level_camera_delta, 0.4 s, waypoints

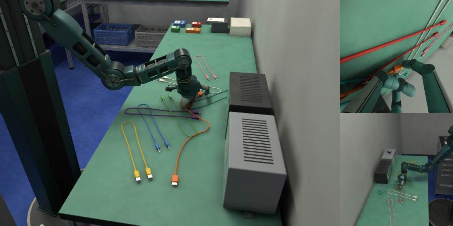R 127 628 1090, 51 66 56, 45 -75 48, 35, tips 0 29 106, 20 12 152, -21 12 153. Base. Camera 1488, -1 56 83, 100 1 0

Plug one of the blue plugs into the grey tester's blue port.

R497420495500500500501t500500500i501500500m500500500 B500500500
